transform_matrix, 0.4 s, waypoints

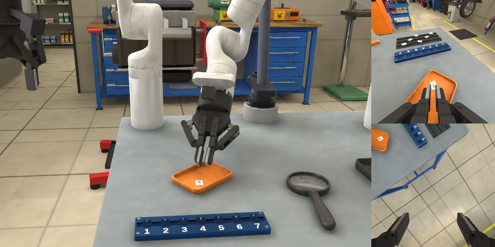R 471 -500 220, 12 4 -99, 88 -47 9, 85. L 362 -170 50, 77 -18 -61, -23 -97 0, 9. Camera 1065 -184 385, -93 -3 -35, -4 100 0
right matrix: 0.461 0.879 0.122 0.471 0.882 -0.469 0.039 -0.500 0.092 0.090 -0.992 0.220; gripper: 0.085
left matrix: 0.597 -0.226 0.769 0.362 -0.139 -0.974 -0.178 -0.170 0.790 -0.001 -0.613 0.050; gripper: 0.009

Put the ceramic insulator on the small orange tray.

right matrix: 0.462 0.879 0.122 0.471 0.882 -0.469 0.039 -0.500 0.091 0.090 -0.992 0.220
left matrix: 0.602 -0.228 0.765 0.346 -0.138 -0.974 -0.181 -0.167 0.787 0.004 -0.617 0.086; gripper: 0.049
